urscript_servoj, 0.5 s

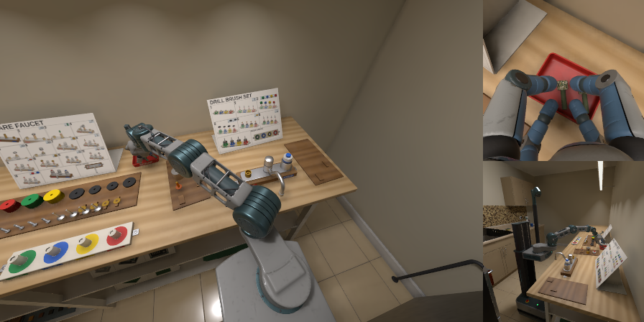R joints -12 -30 64 39 7 39 137, 767 472 69, 52 34 -79, -8 -90 -44, 33, tips 0 -26 157, 26 0 157, 0 26 157, -25 0 157. Torso joints 570. Base. Head -16 47. Camera 17 142 682, 65 -19 -73, -28 -96 0
servoj([-0.2045, -0.5191, 1.1197, 0.6764, 0.1167, 0.6804, 2.3947])
rq_move(203)
set_thumb([0.000, -0.026, 0.157])
set_index([0.026, 0.000, 0.157])
set_middle([0.000, 0.026, 0.157])
set_ring([-0.025, 0.000, 0.157])
set_torso([0.570])
set_base([0.000, 0.000, 0.0000])
set_head([-0.2790, 0.8216])

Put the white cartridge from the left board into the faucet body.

servoj([-0.1203, -0.6307, 0.9122, 0.8586, 0.1243, 0.8280, 1.6699])
rq_move(204)
set_thumb([0.000, -0.025, 0.157])
set_base([0.000, 0.000, -0.0001])
set_head([-0.2772, 0.8204])
